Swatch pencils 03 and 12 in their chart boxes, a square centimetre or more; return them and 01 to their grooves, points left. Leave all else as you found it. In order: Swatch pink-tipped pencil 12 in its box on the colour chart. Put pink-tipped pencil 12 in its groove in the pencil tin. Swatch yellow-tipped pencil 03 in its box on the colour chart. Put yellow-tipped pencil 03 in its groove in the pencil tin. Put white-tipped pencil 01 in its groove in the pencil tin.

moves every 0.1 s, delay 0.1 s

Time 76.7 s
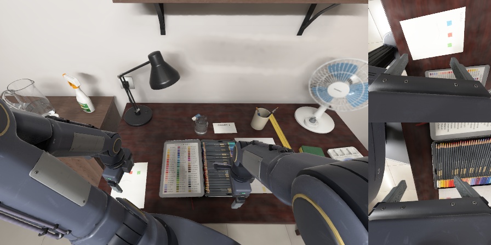C548 R538657304500600500500500600110e532539253 L440663317500600500521500598105e431538275

hold
hold
hold
hold
hold
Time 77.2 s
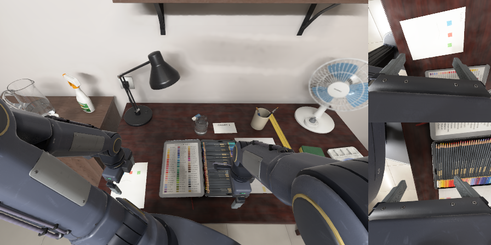C548 R538657304500600500500500600110e532539253 L440662317500600500521500598110e431538276

hold
hold
hold
hold
hold
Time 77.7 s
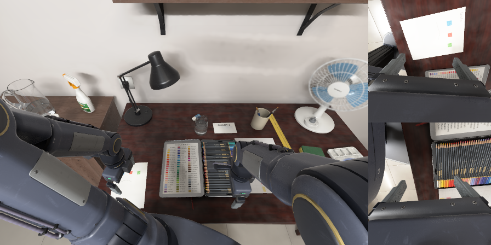C548 R538657304500600500500500600110e532539253 L440662317500600500521500598110e431538276

done
